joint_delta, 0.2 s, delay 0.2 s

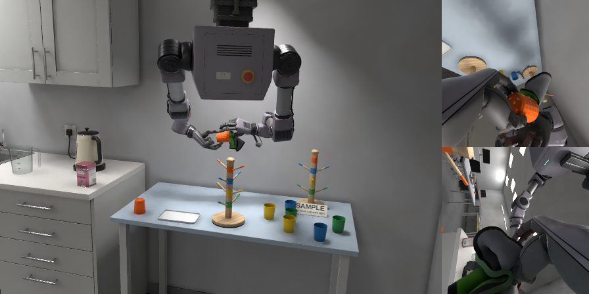R joints 21 7 75 102 -96 -132, 504 -49 1190, 38 87 -32, -65 50 57, 62, tips 14 5 123, 24 82 125, 5 82 125, -11 40 66, -27 38 60. L joints 43 -6 38 63 -100 87, 539 -25 1155, -20 -94 27, 23 22 95, 43, tips 16 -18 124, 23 -76 125, 5 -76 125, -12 -43 56, -28 -40 51. Torso joints 746. Base. Camera -1498 201 1568, 97 -11 -22, -11 -99 3

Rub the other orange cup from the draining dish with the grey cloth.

R501483498486503498493t501506501i500500500m500500500r500500499l500500499 L500499500501500500485t503472492i499516497m500514496r500500500l500500500
